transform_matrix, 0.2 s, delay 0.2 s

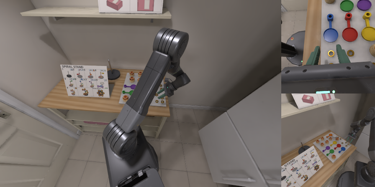R 293 -380 959, 28 59 -76, 90 -43 0, 43. Base. Head -24 50. Camera -99 -34 1578, 59 -26 -77, -41 -91 0
matrix: 0.329 0.903 0.277 0.293 0.687 -0.430 0.586 -0.380 0.648 -0.003 -0.761 0.959; gripper: 0.043
base: 0.000 0.000 0.000
head: -0.420 0.873

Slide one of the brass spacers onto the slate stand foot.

matrix: 0.373 0.866 0.333 0.300 0.643 -0.500 0.580 -0.381 0.669 -0.002 -0.743 0.902
head: -0.422 0.871
